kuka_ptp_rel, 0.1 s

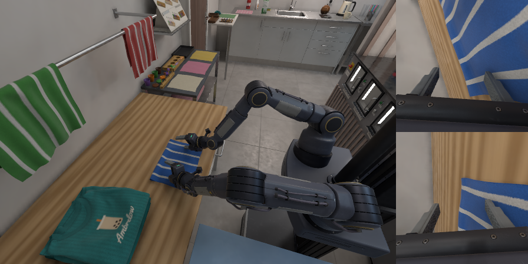R joints -17 75 -13 79 38 -40 -129, 719 -110 873, 88 -16 -45, -47 -13 -87, 80. L joints 8 71 6 78 -43 -25 77, 717 86 873, 77 -45 -45, -28 40 -87, 80. Torso joints 579. Base. Camera 429 553 1650, 20 -69 -69, -96 -28 0

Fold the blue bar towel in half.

R: PTP_REL {A1 0.11, A2 0.04, A3 -0.01, A4 -0.21, A5 -0.34, A6 0.19, A7 0.03}
R: GRIP(80.1)
L: PTP_REL {A1 -0.30, A2 -0.12, A3 -0.41, A4 0.45, A5 0.94, A6 -0.47, A7 -0.47}
L: GRIP(79.9)
